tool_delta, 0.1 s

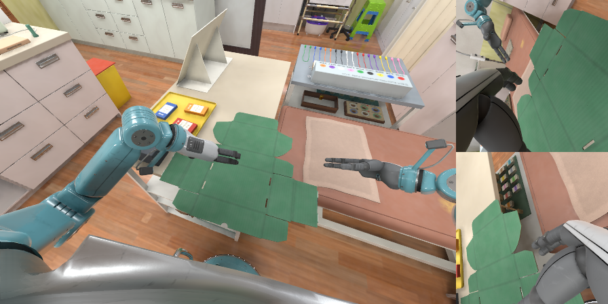R 315 417 258, -97 14 20, 24 76 61, 96, tips 15 -12 123, 22 106 124, 4 106 125. L -55 423 287, 9 90 43, -98 1 18, 96, tips 15 36 106, 21 -130 107, 4 -130 108. Base. Head 12 54. Camera 553, 0 81 59, 100 0 0

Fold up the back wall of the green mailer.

R500503501500500501500t500503501i500497501m500498500 L503496510500500501500t499500501i500500500m500500500 B500500500
